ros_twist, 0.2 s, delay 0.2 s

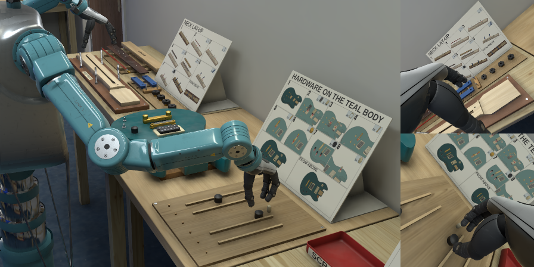R 449 -619 915, 0 0 -100, 99 12 0, 34, tips 15 22 124, 24 71 125, 6 71 125. L 420 318 1098, 0 0 -100, -100 0 0, 96, tips 15 12 123, 21 -106 124, 4 -106 125. Base. Camera -294 -1509 1612, 49 77 -41, 85 -53 1

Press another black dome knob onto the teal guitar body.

right_twist: {linear: {x: 0.008, y: -0.006, z: -0.091}, angular: {x: 0.00, y: 0.00, z: 0.00}}
right_gripper: {position: 0.034}
right_thumb: {thumb_x: 0.000, thumb_y: 0.000, thumb_z: 0.000}
right_index: {index_x: 0.000, index_y: 0.000, index_z: 0.000}
right_middle: {middle_x: 0.000, middle_y: 0.000, middle_z: 0.000}
left_twist: {linear: {x: 0.000, y: 0.000, z: 0.000}, angular: {x: 0.00, y: 0.00, z: 0.00}}
left_gripper: {position: 0.096}
left_thumb: {thumb_x: 0.000, thumb_y: 0.000, thumb_z: 0.000}
left_index: {index_x: 0.000, index_y: 0.000, index_z: 0.000}
left_middle: {middle_x: 0.000, middle_y: 0.000, middle_z: 0.000}
cmd_vel: {linear: {x: 0.000, y: 0.000}, angular: {z: 0.00}}
